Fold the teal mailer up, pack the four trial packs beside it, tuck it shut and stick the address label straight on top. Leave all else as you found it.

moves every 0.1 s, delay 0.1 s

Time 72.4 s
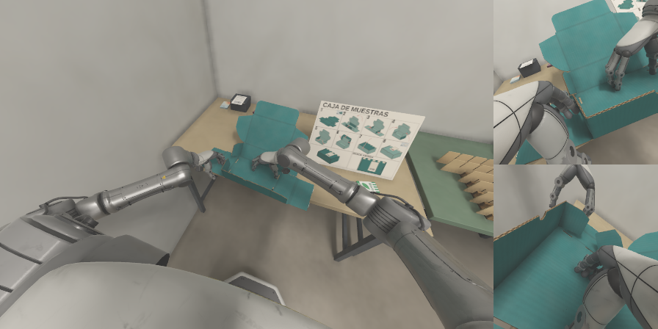C550 R524661372498600502413497550100t509493633i525608635m507609635r489609631e596604288 L473653369529596501459513410069t512492634i525407635m507407635r489406631e382612289

L524508472506501511500e520523495
L516509467504501508500e511518487
L506505481e504508492
L498497509500500500500e499495509
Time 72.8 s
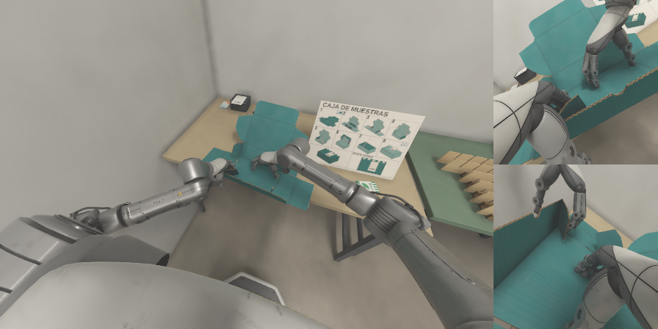C550 R524660373498600502413498550099t509494634i525608635m507609635r489609631e596604289 L481657358516598507457514411070t512492634i525405635m507407635r489406631e387620285

Re497497503 L489492528498500496500e491483517
Rm501485502 L481492529495500491500i500501500
Rt501505501 L472493522494500488500
L463493516494500488500
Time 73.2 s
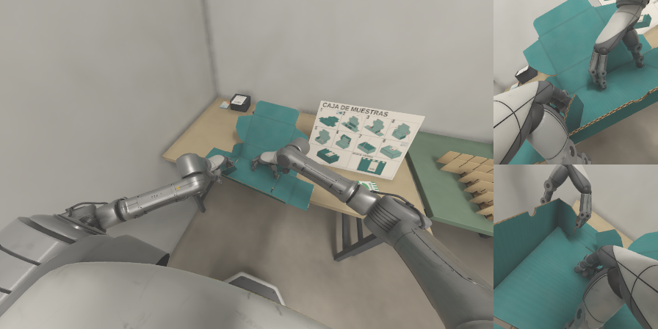C550 R524661372498600502413498550099t509494634i525608635m507609635r489609631e596604289 L475654368524597503458513410070t512492634i525405635m507407635r489406631e381611289

R503509496497501497500 L457492512495500493500t499504500i500496500m500495500r500496500
R503507496497502497500 L455490510497501502500t499508499i499493500m500492500r500492500
R503506496497503498500m500485502 L463491515497501508500t499509499i499491500m500491500r500491500
R503505496497503498500 L480494526497502512500m500494500
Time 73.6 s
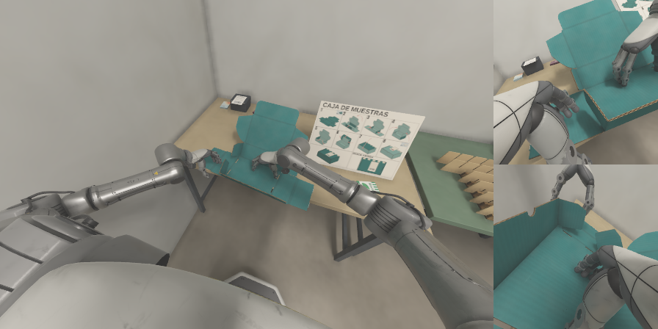C550 R524660372499600502414498551097t510496634i525608635m507609636r489609631e597604288 L458651373529596497457510410080t511497634i525401635m507401635r489400631e370594291

R504504497497503498500t500502500m500486501 L498498536496502513500i500497500
R504502498497503498500 L512500543496501513500
R504501498498503498500t500499499m499489500 L519501546496501514500
R503500498498503498500t499496499 L521501546496501514500
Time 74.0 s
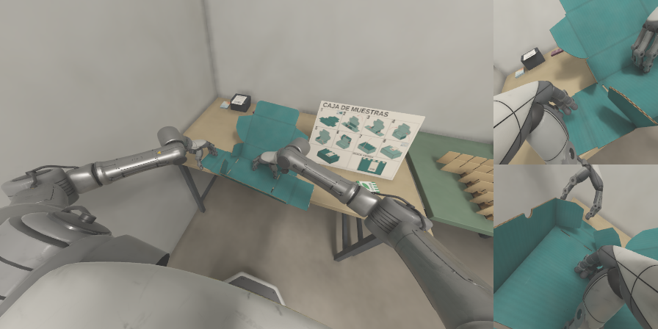C550 R524660372499600500416499554091t510498634i525608635m508602636r489609631e597604288 L457651389511599490455496411089t510501633i525396635m507397635r489396631e381591310

R502499497499504498500m499497500 L520502542497501513500
R501497498499504499500m499500501 L517506537498501511500
R501496498499503499500m499503500 L512513525499501508500
R501495499500503499500m500507500 L505519510
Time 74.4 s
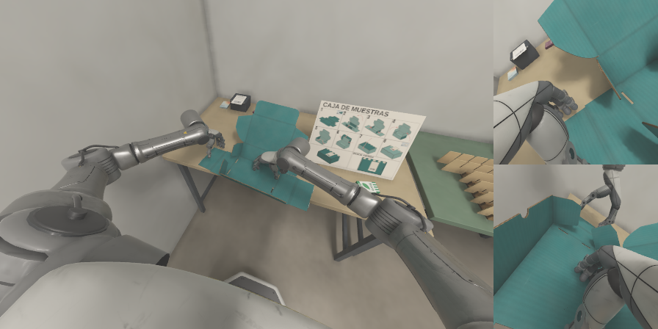C550 R525659371500600499419500558093t509494634i525608635m506599637r489609631e597604287 L463654406494599484455483412089t510501633i525396635m507397635r489396631e398592325

R500495498m500509499 L498518495
R499497498500501500500 L494509486
Rm500504499 L491503481
L491503480
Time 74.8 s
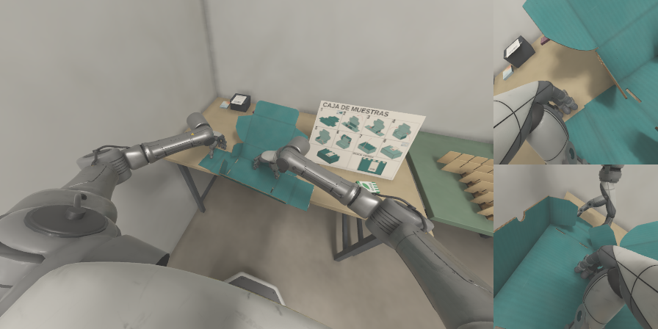C550 R525658371501600499420501560098t509494634i525608635m506607636r489609631e597605287 L462659405492599485455484412089t510501633i525396635m507395635r489396631e395594323

L492503481
R501499499 L492503481i500501500m500502501
L492494481499499499500m500503501
R500501498500499500500 L492478484500498496500
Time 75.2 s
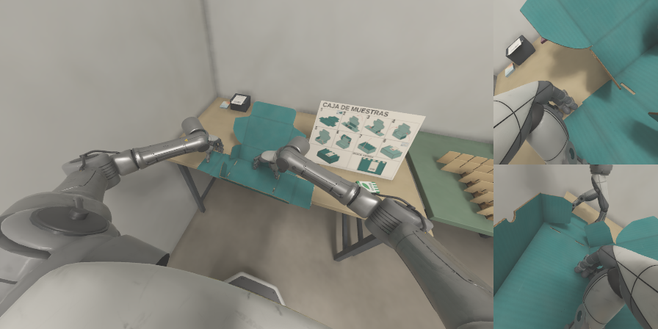C550 R525658371501600499420501560099t509494634i525608635m506608635r489609631e597604287 L459659398493599486455484412090t510501633i525396635m507395635r489396631e389594317

L491474483503496492500m500501500
R500501498500498500500 L488486476505494488500m500499500
R500501498 L485499470506493485500
R500501499 L484502468507492484500
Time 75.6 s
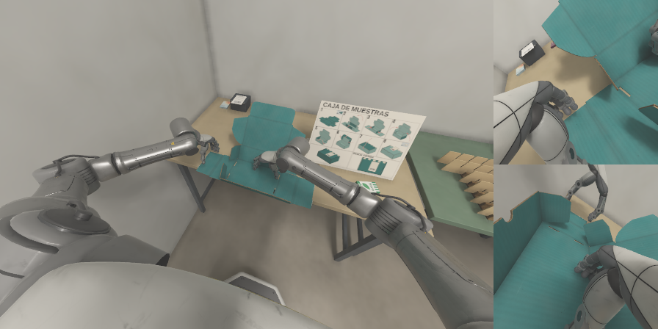C550 R525659371501600499419501558099t509494634i525608635m506608635r489609631e597604287 L455652390507599492460495409088t510501633i525397635m507397636r489396631e377592305

R500502499500499500500 L484503468507492484500
R500502499500498500500 L484504468507493484500
L485505468507493483500
R501502499500498500500 L485505468508492483500
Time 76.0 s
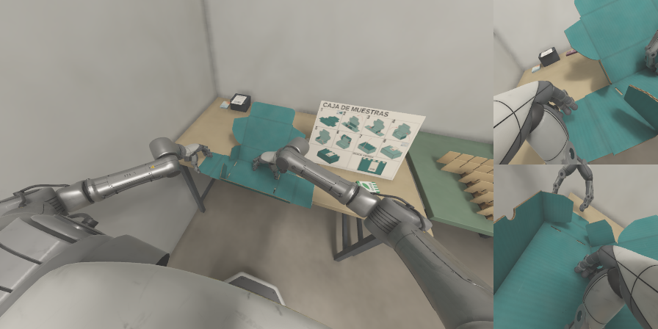C550 R524660371501600499418501557098t509494634i525608635m506608635r489609631e597604288 L449653378530595504471513405089t510501633i525397635m507396636r489396631e369599281

R500503498 L485507469508492484500
R500503498500499500500m501501500 L486510472508491486500
R500504498500498500500m501501501 L489515476508489487500
R500504498m502502501 L492522480509487489500
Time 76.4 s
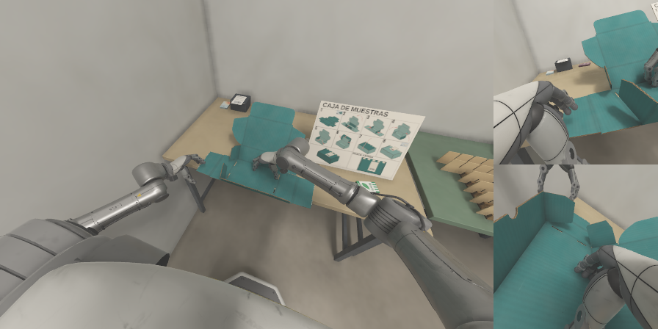C550 R525660372500600500417500556098t509494634i525608635m505608635r489609631e597604288 L444656367548585519487529405089t510501633i525397635m507396636r489396631e373613255

R500505498499498499500 L494526483509486490500
R499506498 L495527484509485490500
R499507498498498499500 L494530489508486492500
R499508497498498499500m503503501 L492536497507488493500
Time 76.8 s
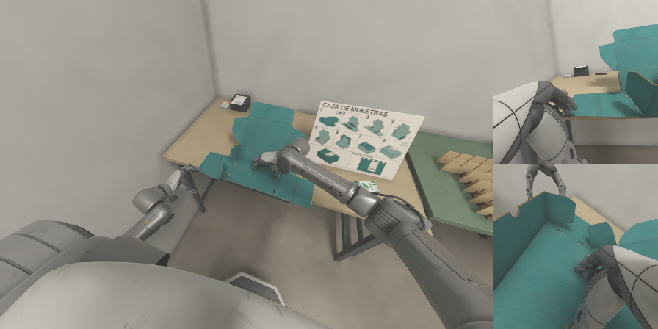C550 R524661372499600501416499554098t509494634i525608635m505607635r489609631e596604288 L441666361554574540511541409089t510501633i525397635m507396636r489396631e395631234

R499508497498498498500m503504501 L493531502505492495500
L497517502
Rm504505501 L499504500501498500500
Rm504505502
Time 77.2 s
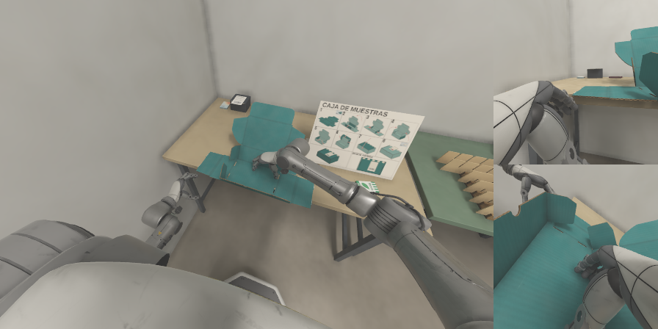C550 R524661373499600502415498553098t509494633i525608635m505607635r489609631e596604288 L438676362554568549521545413089t510501633i525397635m507396636r489396631e405636232

Rm504506502
hold
L500500500
Rm503506501
Rt500499500
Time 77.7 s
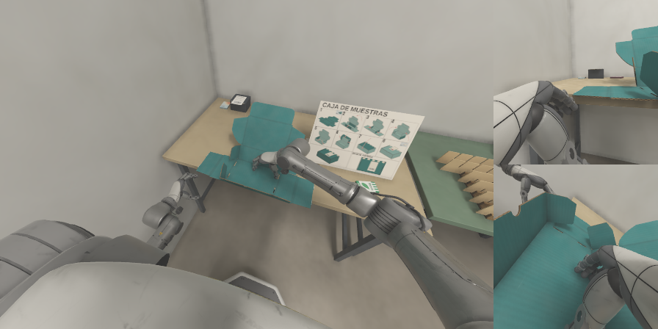C550 R524661373499600502415498553098t509494633i525608635m506608635r489609631e596604288 L438676362554568550522545414089t510501633i525397635m507396636r489396631e405636232

Le505502499
Rm503507501 Le511505497
Le515506497
Le519508497
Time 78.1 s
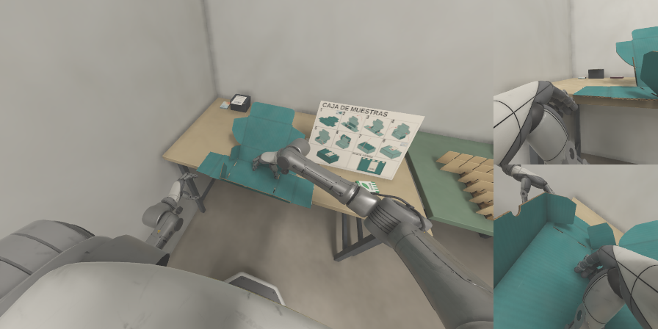C550 R524660373499600502415498553099t509493634i525608635m506608636r489609631e596604288 L438676362554568550522546414089t510501633i525397635m507396636r489396631e409637231

Le524509497
Rm503507500 Le531511498
Rt500500501 Le538512500
Rm503508500 Le546513503
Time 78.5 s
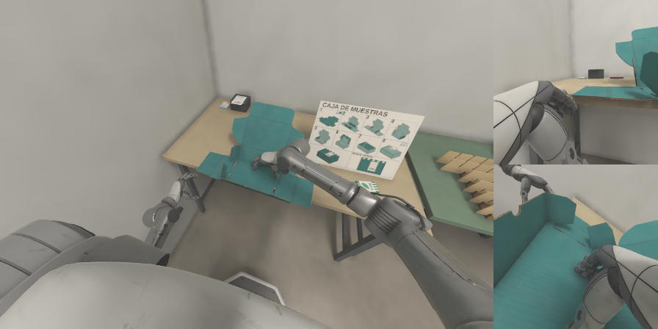C550 R524660373499600502415498553099t509493634i525608635m507608635r489609631e596604288 L438675363554568550522546414089t510501633i525397635m507396636r489396631e421642230

Le549512507
Le533507506
L500499500
hold
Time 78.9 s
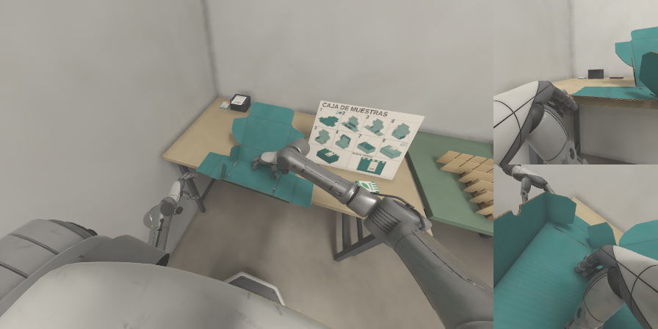C550 R524661373499600502415498553099t509494634i525608635m507609635r489609631e596604289 L438675362554568550522546414089t510501633i525397635m507396636r489396631e434645231

hold
hold
Rm502506501 L506499508e499502508
Rt500499499 L512497516e498503514
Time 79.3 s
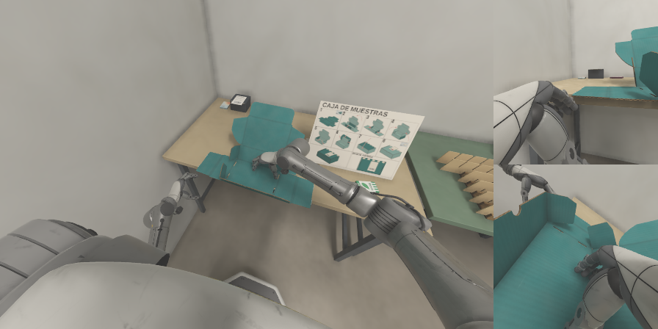C550 R524661373499600502415498553099t509494634i525608635m507610635r489609631e596604289 L439675364554568550522545414089t510501633i525397635m507396636r489396631e434645232

L510490516499502501500e493502515
L505482510498504503500e486500511
Rm501504501 L501474504497505504500e475497508
Rt500499500 L500469501496507505500i501499500r500499500e466494508
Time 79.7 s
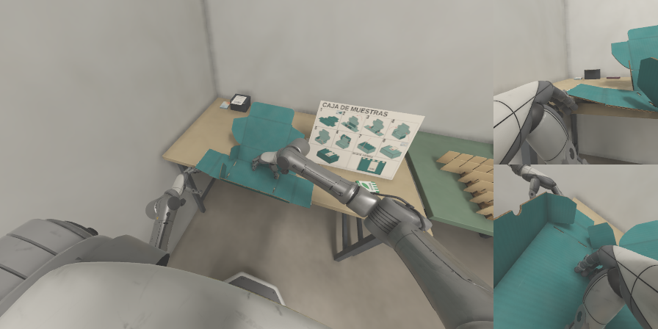C550 R524660373499600502415498553100t509494633i525608635m507610635r489609631e596604288 L442669368554571545516544411088t510501633i524397635m507396636r489396631e428645237

L501466499495509505500t499504501i501494500m500496500r500496500e463492511
L504465498495511502500t499505501i501492500m500495500r500495500e464491514
Rm501503501 L508468498497512496500t499504500i500492499
L513473498498512491500
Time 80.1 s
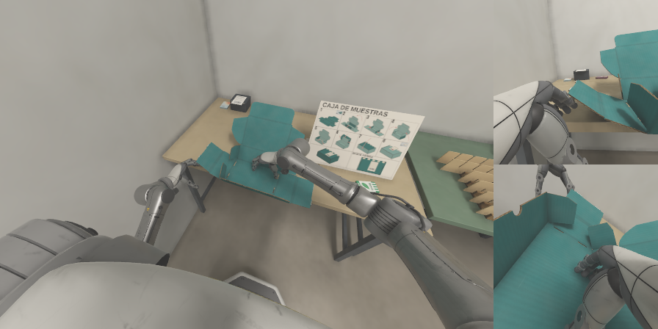C550 R524661373499600502415498553100t509493633i525608635m507610635r489609631e596604288 L444655367558575532502538408099t509506634i525389635m507392636r489391631e413641241

L519474496500507493500i500498499
L525473492502501499500
Rm501503501 L530475489503497503500
L532478488503496505500i501495498e533510493
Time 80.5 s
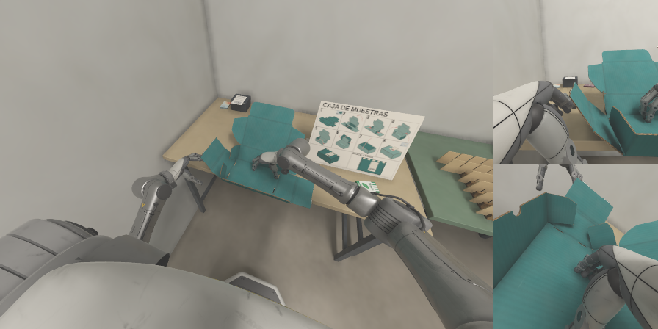C550 R524661373499600502415498553100t509493633i525608635m507610635r489609631e596604288 L454644364561573531500539408099t509506634i524392636m507392636r489391631e416642242

L534482487503496506500i501495497e525507493
Rt500501500 L529486489503497505500i502495497e514503495
L503499499501500500500i502495496e485496501
Rm501502501 L475513510498504496500i502493495
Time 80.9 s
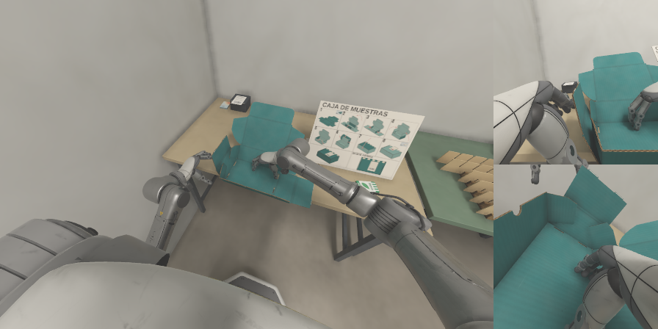C550 R524660373499600502415498553100t509494633i525608635m507611635r489609631e595604289 L461640362557575535501542409100t509506634i525389635m507392636r489391631e420643240

L461525515496506493500i501493495
Rm500500501 L462530514496506492500
L466534512497506492500
R501506497t500503501i500498500m500499501r500498500 L468534508497506493500t500498500i499513503m500501500r500502500
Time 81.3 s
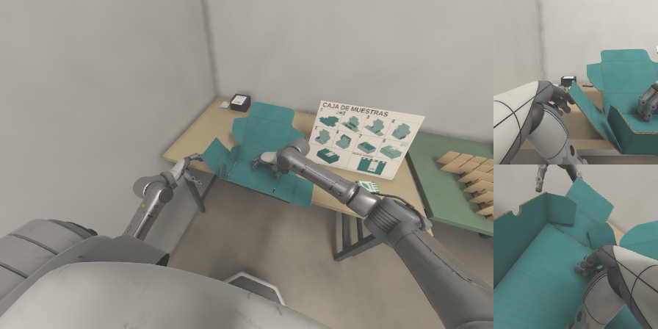C550 R524660372499600502415498553100t509493633i525608635m506610635r489609631e596604288 L449651366566570526497537407103t509506634i526383631m507392636r489391631e397633244

R503496496497502498500t501507501i500494500m500494501r500495500 L470527488498503496500t501495500i499518504m500504499r500505500
R506485494497506499500t502510500i500491500m500490500r500492500 L474513469500501500500i499516504m500508500r500505500e473475475
R511482491498509500500t502511500i500490500m500488500r500490500 L488485470501504506500t501496500m500505500r500505500e483482478
R514486490500511501500t501508500i500495500m500490500r500495500 L502459484502508512500t501495500m500505500r500505500e485485498
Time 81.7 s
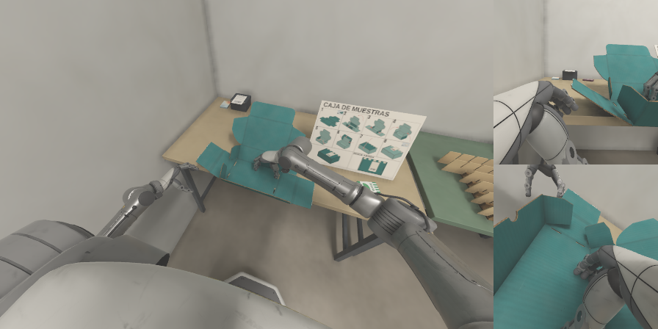C550 R527656370499600499419499559081t511503634i525599635m506601635r489601631e601604286 L439656358568570522493537407086t510501634i525401635m507398635r489396631e383622238

R515493491500513502500t500503500i500495500m500495500r500495500 L509448497502510515500i500502501m500501500r500504500e483486516
R515495492499513502500i500499500m501500500r500496500 L511450504502511516500t500488501i500507501m500503500e480483528
R514496491499513502500t501515499i500491500m500497499 L514460508501512514500t500499500i500499500e479481538
R514495491500512502500t500501500i500498500m500498500r500499500 L517471511501514513500t500501500i500498499e481480545
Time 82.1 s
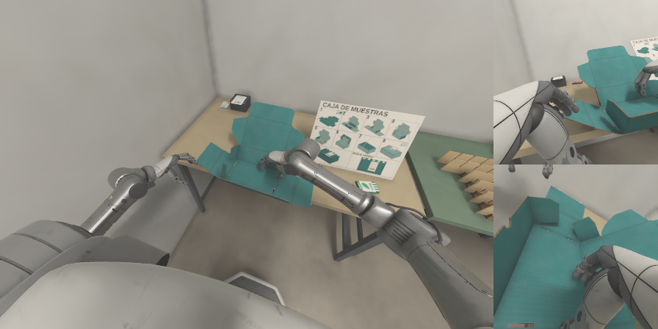C550 R532654367496600499432498573070t512509634i525594635m507596635r489595631e605608279 L442637359554583515471535411074t511493634i525405636m507401635r489400631e375616248

R514495491500512502500t500506500i500495500m500496500r500499500 L519480513502515513500e484480548
R514495490500513502500t499494500i500503500m500499500 L520485514502514512500
R514496490500513502500 L520489514501514511500
R515495491500513502500t499496500 L520489514501515512500
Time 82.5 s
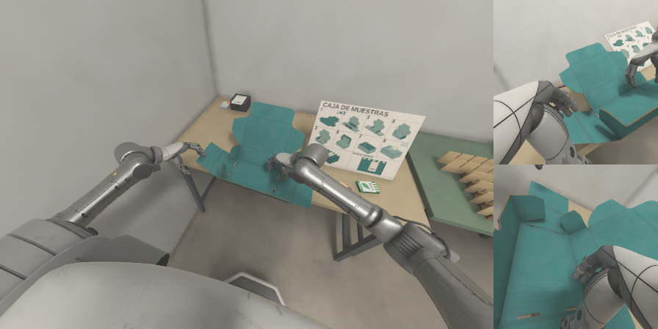C550 R539651363492600501449495586068t512510634i525593635m507593635r489594631e608613272 L451631365538592505444527422079t511497634i525402635m507401635r489400631e370607268

R514496490500512502500 L521490513501515512500
R514496490500512502500 L522491512501515511500
R514495491500513502500 L525494509502516509500
R514495491500513502500 L528496506502516508500
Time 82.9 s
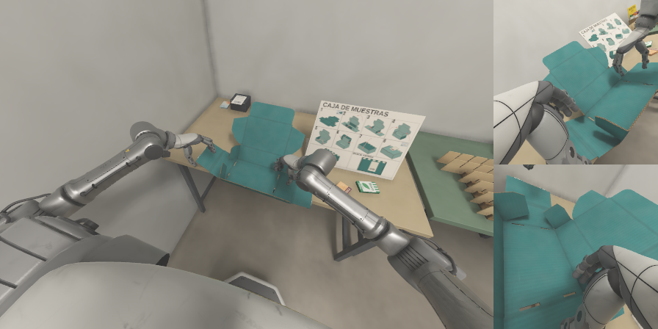C550 R544650360489599502464494593069t512508634i525594635m507593635r489594631e609618265 L459628370525597500426519436079t511497634i525402635m507401635r489400631e371599288

R514496491500512502500 L530500504502517507500
R515496493500512502500 L532502502502518506500
R516496495499513502500 L533503501502518505500
R516498496499513501500 L534503500502517505500
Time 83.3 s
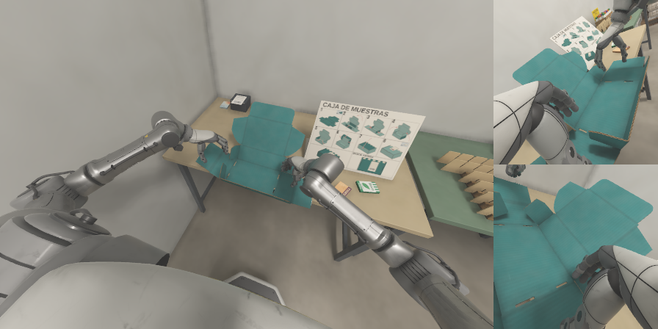C550 R550648357487599504483494598069t512508634i525594635m507593635r489594631e610622259 L471629371515599498410513457079t511497634i525402635m507401635r489400631e378596303

R516498499499513501500 L534504500503517505500
R517499501499512502500 L534504500503518505500
R518500502499512502500 L534504500502518505500
R519500504499513502500 L534504500502517505500
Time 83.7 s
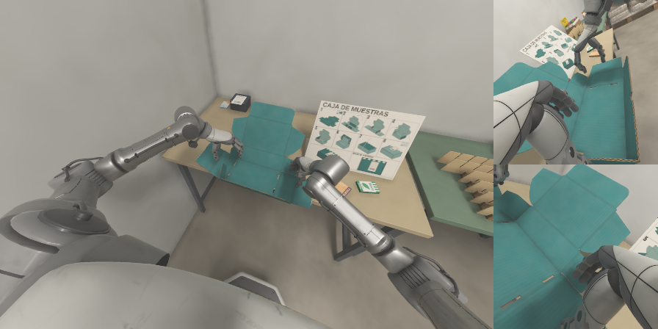C550 R557648358485599505501495600069t512508634i525594635m507593635r489594631e608624256 L485632372507600498402506483079t511497634i525402635m507401635r489400631e390597316

R519500505499513502500 L534509500502517505500
R519501505499513502500 L532517499502516505500
R517502506499512502500e498500503 L525531498502511503500
R515504508499512503500 L517543496501505501500
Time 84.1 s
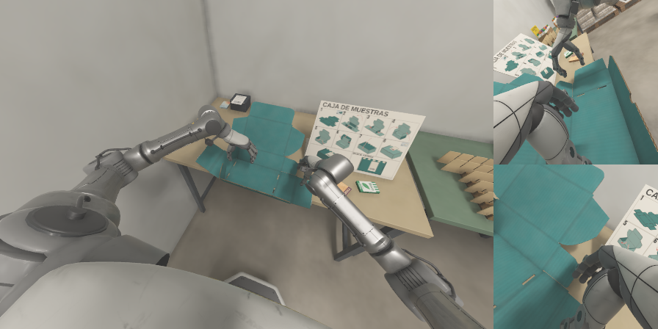C550 R564649360482598506520497598069t512508634i525594635m507593635r489594631e606625256 L497640372499600500400499505079t511497634i525402635m507401635r489400631e403599325

R510509513500511505500 L510546495
R503514517501509507500 L505543496
R497519521502507509500 L502536498
R493521521503506510500 L501527498
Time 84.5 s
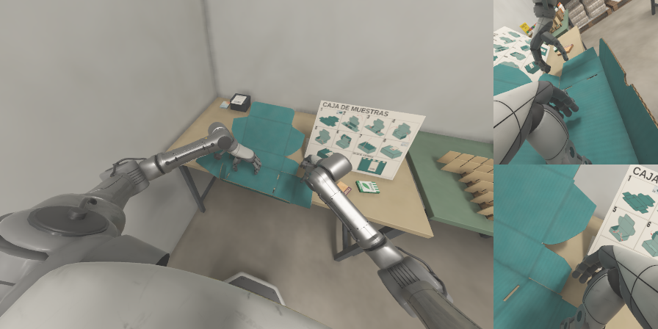C550 R566654368473596509534500594069t512508634i525594635m507593635r489594631e602627258 L501658371499600499400499506079t511497634i525402635m507401635r489400631e408607322

R494514513 L500515499
L499508498
Lm499498501
hold
